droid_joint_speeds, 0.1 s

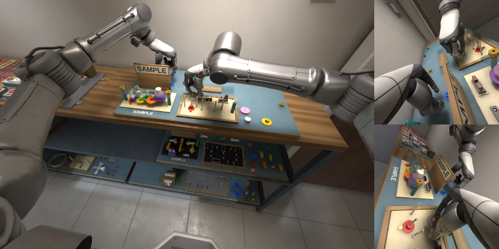R joints 81 36 -69 103 67 -60 35, 656 71 913, 0 0 -100, 62 79 0, 3, tips 17 37 122, 20 66 123, 7 47 73, -10 44 65. L joints 76 47 -51 68 105 -76 -42, 770 206 933, 0 0 -100, -26 97 0, 12, tips 15 -31 134, 16 -71 135, 7 -47 80, -11 -43 71. Torso joints 598. Base. Camera 135 14 1296, 67 11 -74, 16 -99 0

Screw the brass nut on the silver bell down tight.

[0.01, -0.04, -0.02, 0.03, -0.18, -0.18, 0.40, 1.00, 0.000, 0.000, 0.000, 0.000, 0.000, 0.000, 0.000, 0.000, -0.018, 0.000, 0.000, 0.000, 0.00, -0.01, 0.00, -0.01, 0.00, 0.00, 0.00, 0.88, 0.000, 0.000, 0.000, 0.000, 0.000, 0.000, 0.000, 0.000, 0.000, 0.000, 0.000, 0.000, 0.000, 0.000, 0.000, 0.00]
